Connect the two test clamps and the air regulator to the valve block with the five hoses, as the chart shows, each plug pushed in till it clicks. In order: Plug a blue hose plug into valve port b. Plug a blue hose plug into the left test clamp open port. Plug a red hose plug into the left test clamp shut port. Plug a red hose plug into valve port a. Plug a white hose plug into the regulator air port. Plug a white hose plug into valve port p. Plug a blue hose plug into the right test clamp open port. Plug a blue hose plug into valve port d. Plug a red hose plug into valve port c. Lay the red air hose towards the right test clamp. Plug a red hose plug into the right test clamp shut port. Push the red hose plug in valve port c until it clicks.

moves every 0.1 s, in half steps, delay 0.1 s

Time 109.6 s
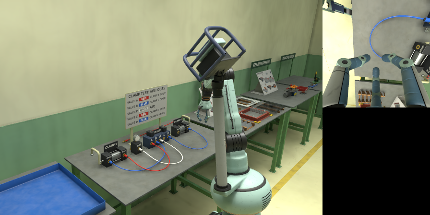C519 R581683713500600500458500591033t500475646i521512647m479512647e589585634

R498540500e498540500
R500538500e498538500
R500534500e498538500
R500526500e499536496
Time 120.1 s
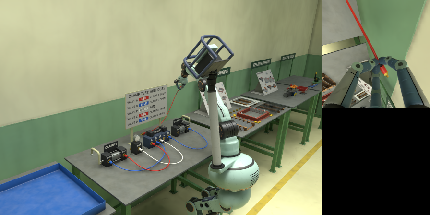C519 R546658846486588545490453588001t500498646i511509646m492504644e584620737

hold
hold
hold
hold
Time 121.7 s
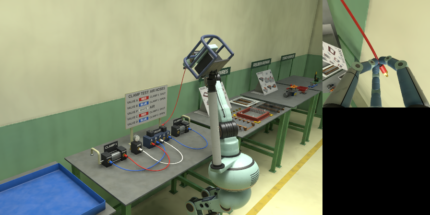C519 R560605858479549584470415543001t500497646i511509647m492503644e593608727

R461420464520482501500
R438434449514484502500t500520487i474483481m520490486
R427448442508486501500t500522484i472482478m522488483
R426456439504484501500
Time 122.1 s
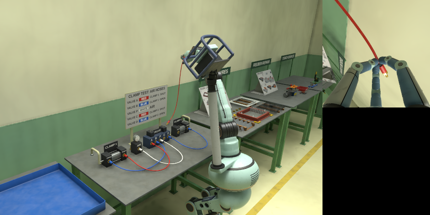C519 R548590848468540586466410529001t500497646i511509647m492503643e592603719

R426456437502484502500
R430454436504486501500
R437448433506486499500
R455440431506486499500
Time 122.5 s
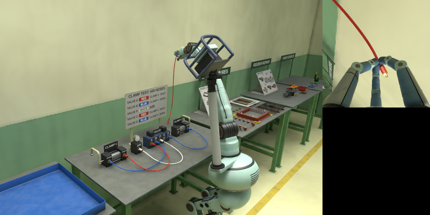C519 R532580833459537583464409522001t500497646i511509646m492503643e589600712

R474430428508488497500
R496426429511490495500
R512420427515492494500
R524420431515492494500
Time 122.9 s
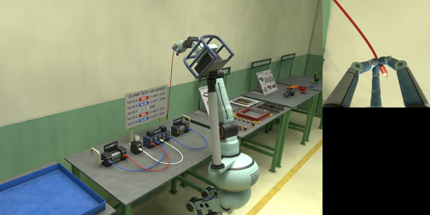C519 R530563817454531583459409511001t500497646i511509646m492503643e592596703

R530420431515494494500
R533424436515496494500
R537424434515496492500
R549434438514496488500
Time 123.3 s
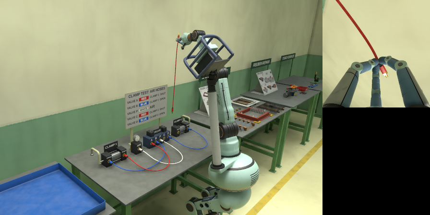C519 R538545803452523584454411499001t500497646i511509646m492503643e596592694

R560450448509498481500
R566470461505502476500
R566492475501504476500
R568506475498504473500
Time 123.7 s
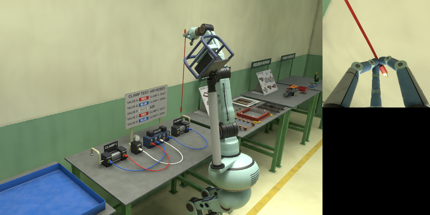C519 R552539793456527586441420495000t500497646i511509646m492503643e599590690

R565516471492502473500
R561526466488500472500
R556532463484498472500
R548536458481498473500
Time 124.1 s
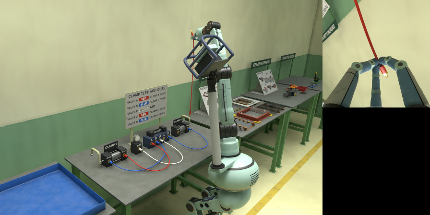C519 R566544786462542583425434500000t500497646i511509646m492503643e600590687

R544540458480498473500
R542544457478498473500
R541548463475498474500
R542554475473498474500
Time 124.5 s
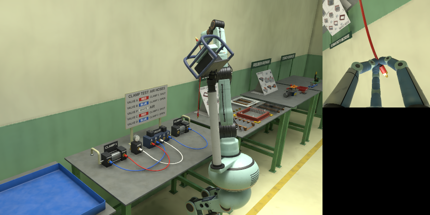C519 R576553777471560574414450507000t500497646i511509646m492503643e600589685

R542562492473498474500
R540574516471500476500
R534584531469502480500
R514586528466502483500
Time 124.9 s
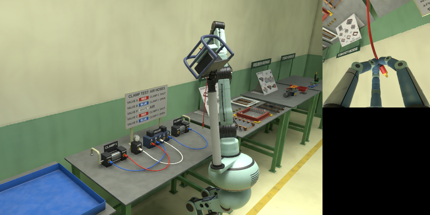C519 R585570778483579559406468515000t500497646i511509646m492503643e600590689

R491584509465500487500
R463574477467498493500
R444564452470498498500
R437564443472500498500
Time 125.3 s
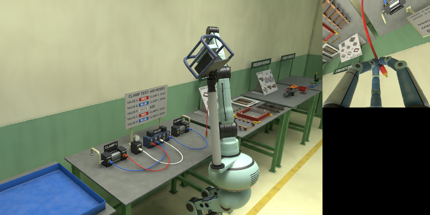C519 R578587774488592538404479521000t500498646i511509646m492503643e599590689

R443560446476500497500
R466538467486500498500
hold
hold
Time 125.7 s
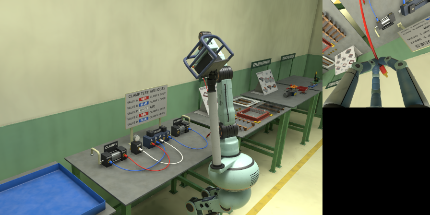C519 R570596766490595528404483523000t500498646i511509646m492503643e600589684

hold
hold
hold
hold
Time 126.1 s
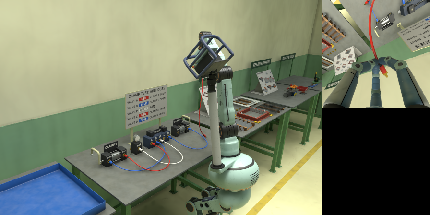C519 R570596766489596528404483523000t500498646i511509646m492503643e600589684

hold
hold
R475532476490500497500
R452564453481500493500
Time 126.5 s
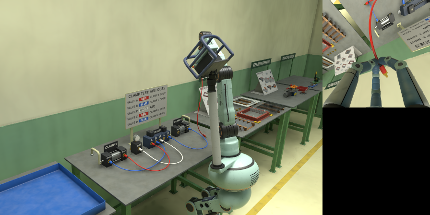C519 R568599764490596525404484523000t500498646i511509646m492503643e600589683

R445574446479500491500
R447574446479500493500
R449576447479500493500
R451578447481498493500
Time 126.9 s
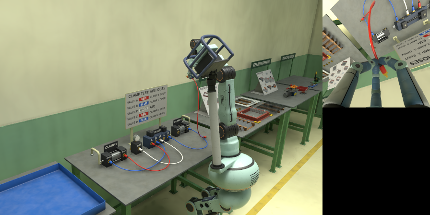C519 R556616752497599510403495525000t500498646i511509646m492503643e603588679

R453580447484500496500
R457584448488500498500
R463586448492500499500
R467586449
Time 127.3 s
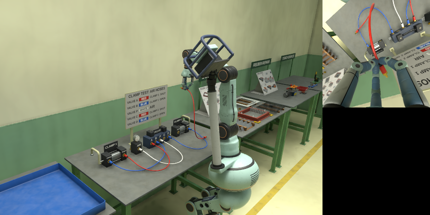C519 R547634740501600501403500525000t500498646i511509646m492503643e606588677

R467590449496500501500
R468588451
R470590451
R471592450500500502500
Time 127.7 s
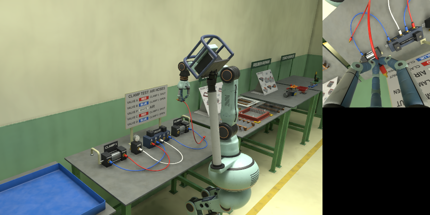C519 R540655728501600500403501525000t500498646i511509646m492503643e610588677

R472590452
R476592454502500502500
R478596457501500504500
R480598457
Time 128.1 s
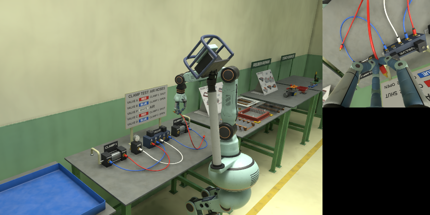C519 R535676717500600501403499525000t500498646i511509646m492503643e609588679

R483598459501500504500
R485600462503500505500
R485598464
R483600465501500504500t500522485
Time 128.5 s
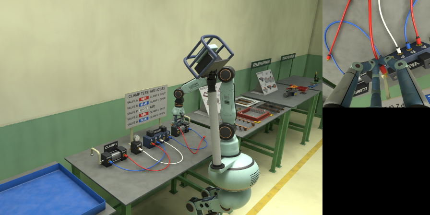C519 R531698709498600503403497525000t500498646i511508646m492503643e602589683

R477600477501500504500
R477594491501500504500
R477572505
R480552515
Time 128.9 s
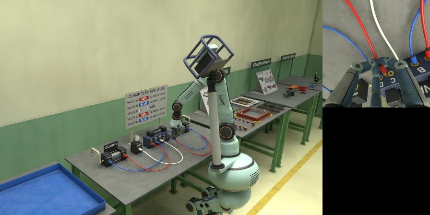C519 R527718706496600504403495525000t500498646i511508646m492503643e588592688

R488526513
R497508506
hold
hold
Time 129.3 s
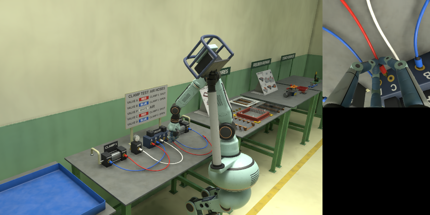C519 R525721707496600504403495525000t500498646i511508646m492503643e584594690

hold
hold
hold
hold
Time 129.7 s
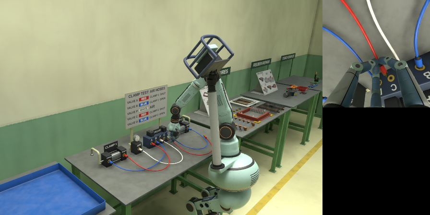C519 R525721707496600504403495525000t500498646i511508646m492503643e584594690

hold
hold
hold
hold
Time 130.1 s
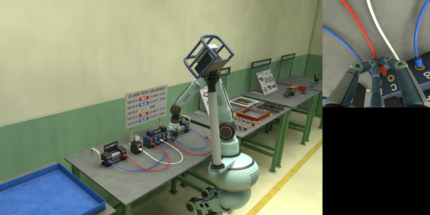C519 R525721707496600504403495525000t500498646i511508646m492503643e584594690

hold
hold
hold
hold
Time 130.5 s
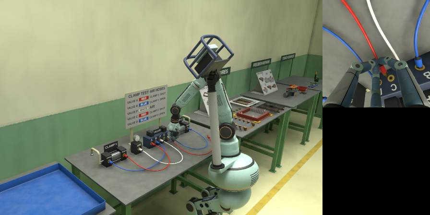C519 R525721707496600504403495525000t500498646i511508646m492503643e584594690

hold
hold
hold
hold
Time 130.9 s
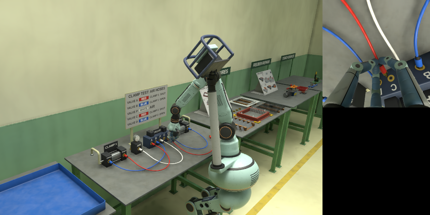C519 R525721707496600504403495525000t500498646i511508646m492503643e584594690

hold
hold
hold
hold
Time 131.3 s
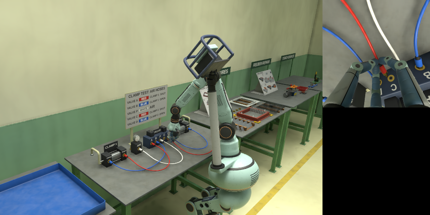C519 R525721707496600504403495525000t500498646i511508646m492503643e584594690

hold
hold
hold
R489502507500494498500
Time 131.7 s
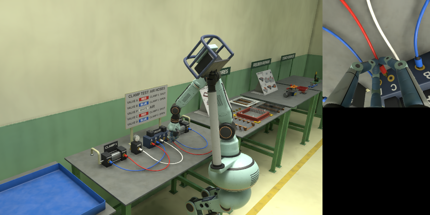C519 R525721707496600504403495525000t500498646i511508646m492503643e584594690

R480506513498488498500
R482504514
R491502509500496500500
R495502507
